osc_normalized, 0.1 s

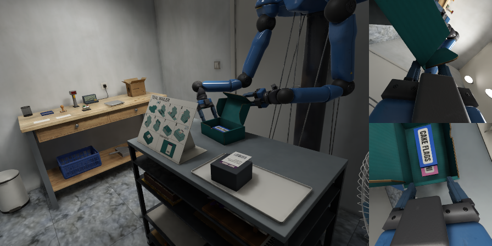R 508 -225 84, -3 54 -84, 100 5 0, 82. L 365 -50 207, 25 -95 -19, 36 -9 93, 44. Base. Camera 1144 865 500, -37 -87 -33, -90 42 -9

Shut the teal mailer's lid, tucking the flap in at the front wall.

[0.000, 0.000, 0.000, 0.000, 0.000, 0.000, -0.74, 0.119, -0.005, 0.019, -0.011, 0.215, 0.032, 0.06, 0.000, 0.000, 0.000]
